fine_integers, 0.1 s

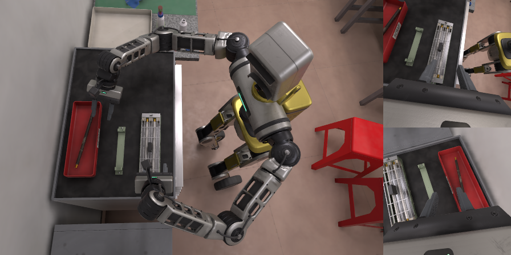R 605 -125 139, 39 48 -79, 88 -43 17, 45. L 468 126 164, -19 -61 -77, -96 29 0, 50. Base. Camera 486 307 1058, -19 -30 -94, -95 30 9
60548,-12536,13873,-23306,-15517,-9234,4479,46815,12604,16434,15088,-20280,5411,5023,0,0,0

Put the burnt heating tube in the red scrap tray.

done
